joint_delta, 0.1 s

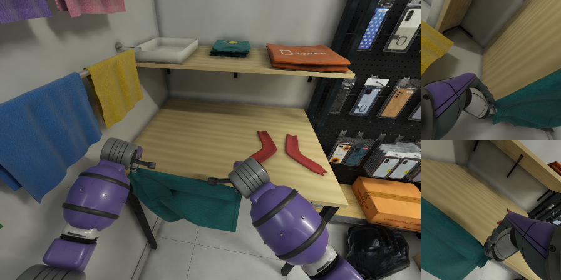R joints 55 9 -45 94 0 -81 46, 553 -7 865, 9 0 -100, 100 0 9, 0, tips 14 36 125, 22 50 125, 4 49 126, -13 47 121. L joints 42 20 -1 93 -3 -75 10, 566 369 866, 1 28 -96, -97 -24 -8, 0, tips 17 -41 124, 20 -56 124, 6 -51 127, -12 -49 122. Torso joints 461. Base. Head 10 38. Camera 158 15 1360, 78 14 -62, 17 -98 0

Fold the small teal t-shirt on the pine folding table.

R528483509433511535487500t504533485i497480490m500491495r500500500 L544492488430493531499500t503470485i499513495m499513493r500500500 B500500500
